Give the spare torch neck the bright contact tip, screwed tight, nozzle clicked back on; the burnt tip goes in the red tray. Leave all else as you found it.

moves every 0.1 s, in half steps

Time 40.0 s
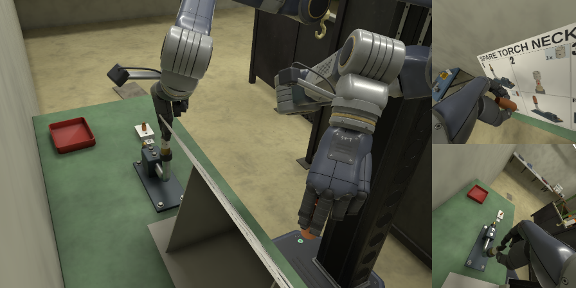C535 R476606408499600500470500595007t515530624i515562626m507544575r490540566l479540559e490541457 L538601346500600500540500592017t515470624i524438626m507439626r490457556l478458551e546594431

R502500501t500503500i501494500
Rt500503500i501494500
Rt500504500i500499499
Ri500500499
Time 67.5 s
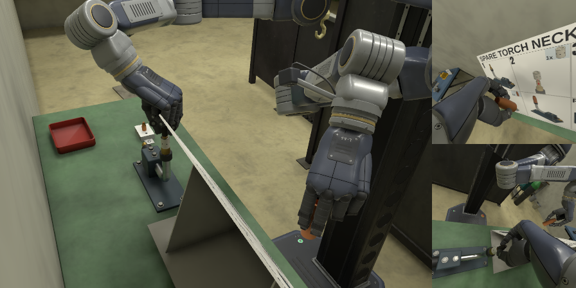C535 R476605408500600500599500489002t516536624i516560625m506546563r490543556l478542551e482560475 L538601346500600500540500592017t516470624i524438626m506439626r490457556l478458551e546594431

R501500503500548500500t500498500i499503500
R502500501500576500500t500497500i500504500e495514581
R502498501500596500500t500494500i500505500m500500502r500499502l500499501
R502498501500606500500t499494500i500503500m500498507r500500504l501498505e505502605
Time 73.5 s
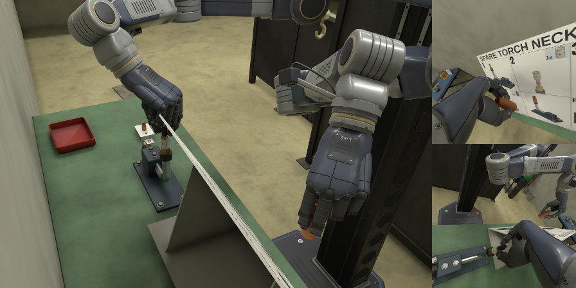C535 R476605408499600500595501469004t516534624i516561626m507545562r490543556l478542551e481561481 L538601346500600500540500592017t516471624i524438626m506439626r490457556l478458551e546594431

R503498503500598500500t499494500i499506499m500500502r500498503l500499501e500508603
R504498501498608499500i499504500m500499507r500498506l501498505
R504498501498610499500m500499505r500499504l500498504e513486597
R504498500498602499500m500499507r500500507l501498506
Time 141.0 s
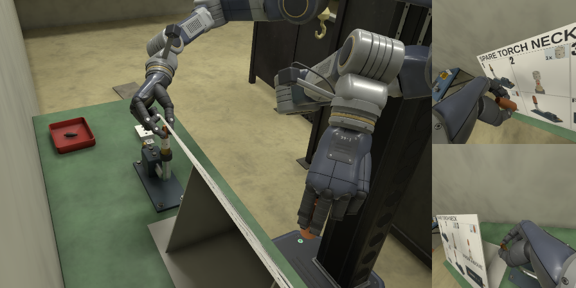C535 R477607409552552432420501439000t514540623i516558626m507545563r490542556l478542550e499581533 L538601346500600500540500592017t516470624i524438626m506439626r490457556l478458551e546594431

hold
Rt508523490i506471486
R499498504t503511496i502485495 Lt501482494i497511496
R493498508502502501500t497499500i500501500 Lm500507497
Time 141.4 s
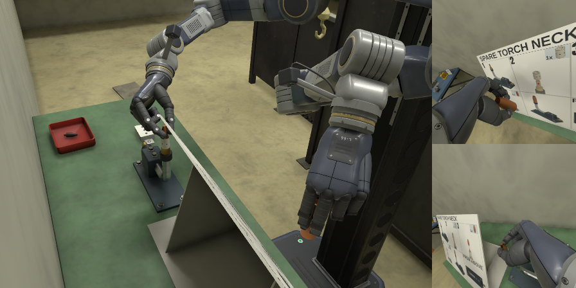C535 R477607409552552432420501439000t517540623i516558625m507545563r490542556l478542550e499581533 L538601346500600500540500592017t516470624i524438626m506439626r490457556l478458551e546594431

Rt497498500i500502500
R495498507t498498500i500503500 Lm500508497
Rt499497499i500503499
R497498503499498502500t500493500i500505499m500499503r500499502l500499502 L499498502
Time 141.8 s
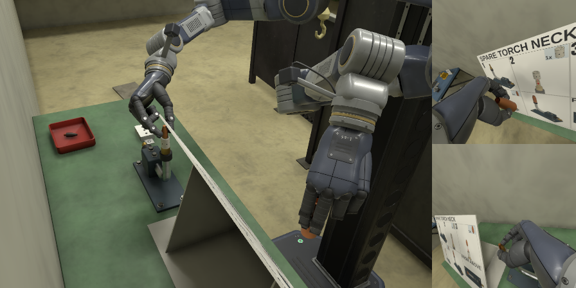C535 R476606410551552432420501440002t514536623i516562626m507545563r490542556l478542550e499581534 L538601346500600500540500592017t516470624i523438626m507439626r490457556l478458551e546594431

R492488514501498503500t500492501i499505500m500498504r500499504l500499503 L491494514
R484476530505496504500i499503500m500499507l501498506 L479490533
R478468558508494507500r500499506l500499503 L465484553
R474464580508494507500e525482535 L450478569
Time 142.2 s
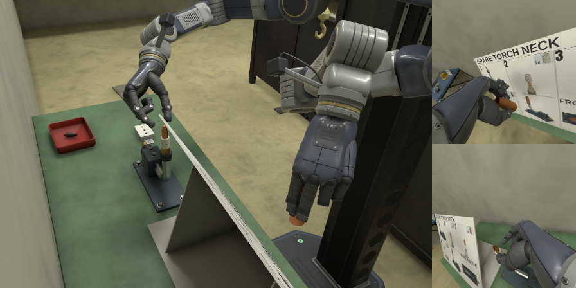C535 R473603415551555434421500438012t514528624i515567625m507543569r490541560l478540555e501580537 L535600351500600500539500592017t516470624i523438626m507439626r490457556l478458551e550595436

R479468595510492508500t501499500m500500502r500499505l500500502e532480540 L443476577
R488474600512492509500m500500502r500500502e538484540 L442476579
R493476598510492508500m499500502r500500502e541486539 L443478577
R494478594510492508500m499500502l500500502e539488534 L443478577
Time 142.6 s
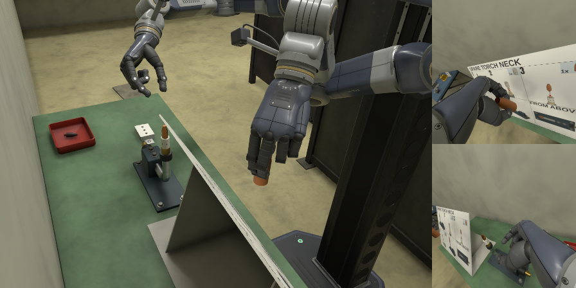C535 R467597439551564442425500434013t515527624i515567625m507543572r490540565l478540557e510576547 L520594370500600500539500592017t516470624i523438626m507439626r490457556l478458551e558594444

R494482583508492507500m500500502e529490524 L443476577
R495486569507494505500m500500502 L441476578
R497490548507496505500l501500501 L441476578
R499492532505496504500l501499501 L443476577e502472518
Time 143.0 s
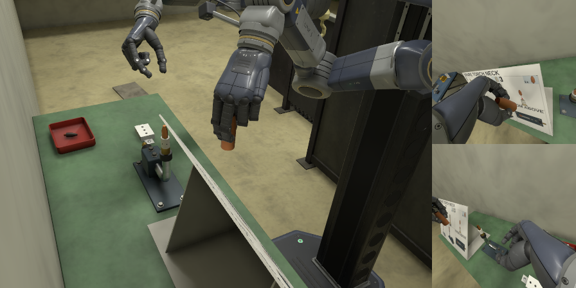C535 R466594455550569447427500431013t515527624i515567625m506543574r490540566l478540559e516574551 L506589387500600500539500592017t516470624i523438626m507439626r490457556l478458551e560590449

R501494515 L443476577e498466516
L440478574e492466510
L429484563e479466499
L422492548e469462491
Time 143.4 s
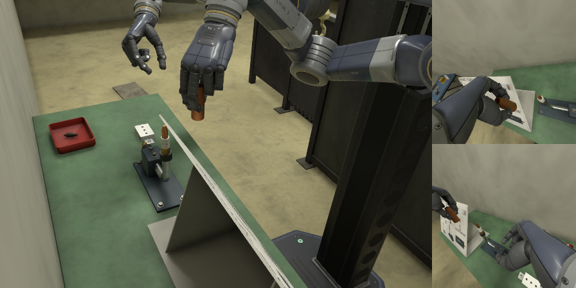C535 R465593457550570449428500430013t515527624i515567625m506543574r490540566l479539560e516573552 L491585403500600500539500592017t516470624i523438626m507439626r490457556l478458551e558583451

R503500499 L424506531t502481494i499510497e469470486
L435522518
L461536507
L487542499
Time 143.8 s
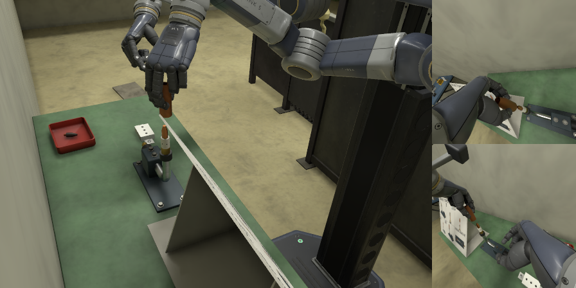C535 R465594457550570449428500430013t515527624i515567625m506543574r490540566l479539560e516574552 L477589408500600500539500592017t516470624i524438626m507439626r490457556l478458551e553580448

L501540498
L503532499
L503528499
L503524499
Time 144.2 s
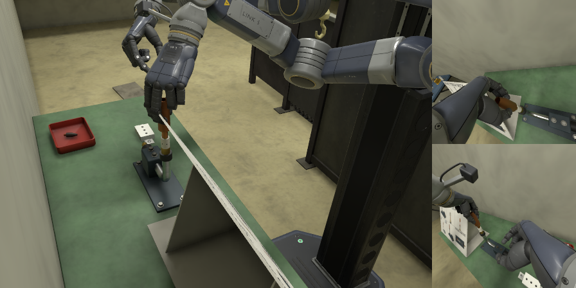C535 R465594457550570449428500430013t515527624i515567625m506543574r490540566l479539560e516574552 L476596408500600500540500592017t516470624i524438626m507439626r490457556l478458551e554585447

L503518499
L503514499
L504510501
L502506501500498500500
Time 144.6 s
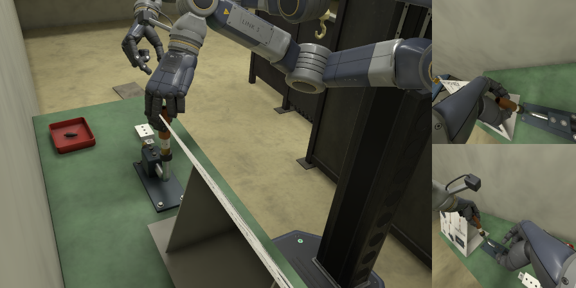C535 R465594457550570449428500430013t515527624i515567625m506543574r490540566l479539560e516574552 L476601409500600500540500592017t516470624i524438626m507439626r490457556l478458551e555587447

L499502497500488500500
L500500494500478500500
L505502493500474500500e489484496
L508502495500474500500e492484499
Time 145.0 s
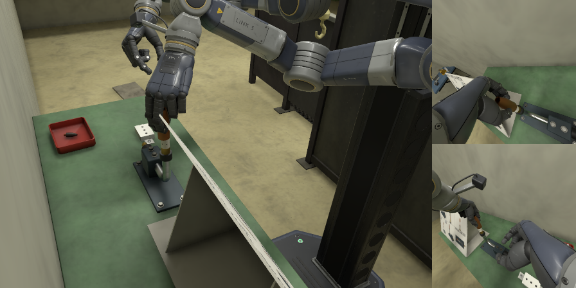C535 R465594457550570449428500430013t515527624i515567625m506543574r490540566l479539560e516574552 L476601408500600500527500596017t516470624i524438626m507439626r490457556l478458551e553585446

L511502500500474500500
L511502506500474500500
L503502508500474500500
L498500506500474500500
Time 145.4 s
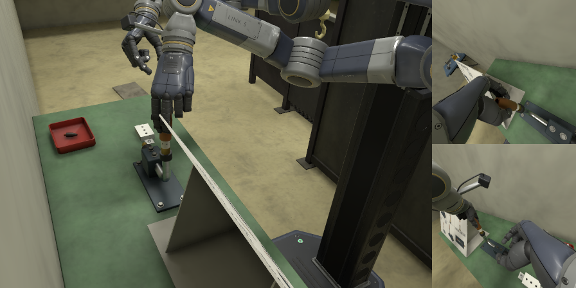C535 R465594457550570449428500430013t515527624i515567625m506543574r490540566l479539560e516574552 L477602409500600500507500600017t516470624i525438626m507439626r490457556l478458551e551582445

L500502500500474500500
L501504496500478500500
L503502497502486501500
hold
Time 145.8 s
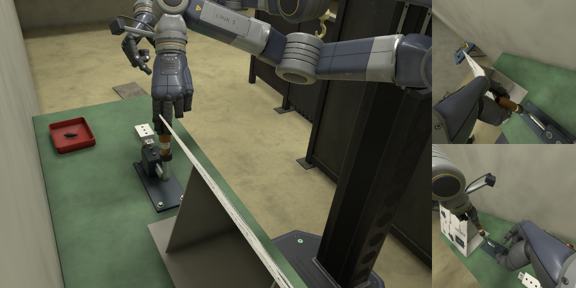C535 R465594457550570449428500430013t515527624i515567625m506543574r490540566l479539560e516574552 L476603409500600499492501600017t516470624i525438626m507439626r490457556l478458551e548579443

hold
hold
hold
R503498497
hold
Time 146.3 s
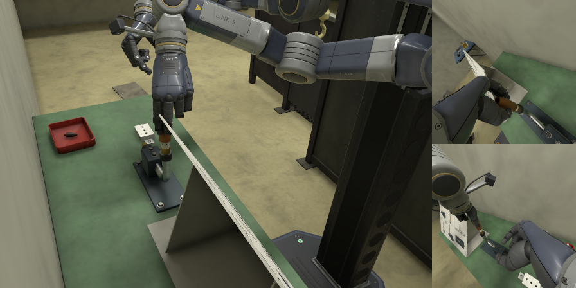C535 R465594457550570449428500430013t515527624i515567625m506543574r490540566l479539560e516574552 L477603409500600500490500600017t516470624i525438626m507439626r490457556l478458551e548579443

hold
hold
L503504499t504474489i497515494m499512494
L503512499t504469487i496517494m499515493
L503516499t504469486i496517493
